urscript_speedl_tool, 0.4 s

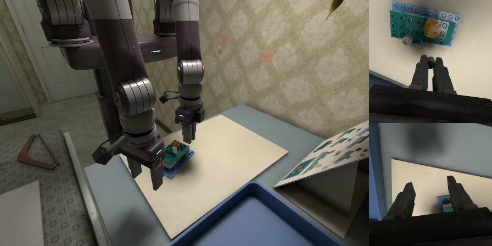R -91 359 313, 0 100 0, -85 0 53, 60. L 21 365 492, 1 100 -2, 53 1 85, 14. Base. Camera 1269, 1 53 85, 100 -1 0

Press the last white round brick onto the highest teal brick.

speedl(in_tool([0.001, 0.001, 0.000, 0.00, 0.00, 0.00]), a=5) # right
rq_move(91) # right
speedl(in_tool([0.126, -0.103, 0.028, -0.01, 0.02, 0.00]), a=5) # left
rq_move(254) # left
set_base([0.000, 0.000, 0.000])
